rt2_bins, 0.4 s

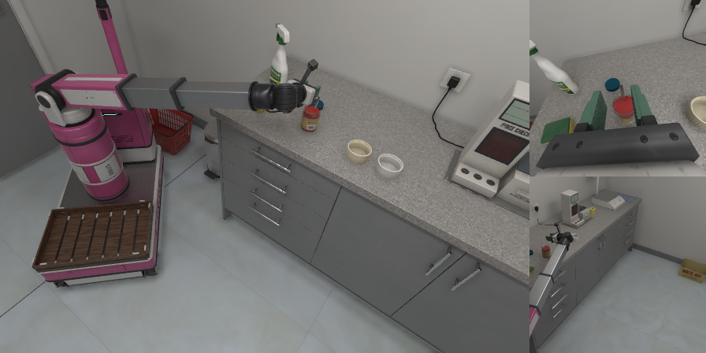R 301 970 211, -67 68 -29, 71 70 0, 40. Camera 1193 615 796, -64 16 -75, 17 98 7

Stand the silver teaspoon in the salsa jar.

1 128 128 128 128 128 128 146
